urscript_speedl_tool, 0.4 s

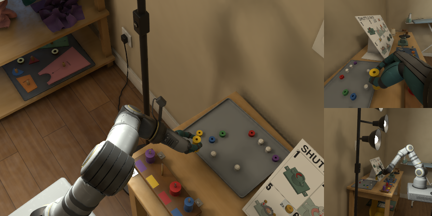R 98 1079 623, 64 64 43, 56 0 -83, 9, tips 13 24 104, 13 54 105, 5 37 54. Base. Camera 1214, 0 83 56, 100 0 0

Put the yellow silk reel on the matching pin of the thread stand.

speedl(in_tool([-0.079, -0.008, -0.163, -0.07, 0.02, 0.07]), a=5)
rq_move(255)
set_thumb([0.002, -0.003, 0.002])
set_index([0.000, 0.000, 0.000])
set_middle([0.000, 0.000, 0.000])
set_base([0.000, 0.000, 0.000])
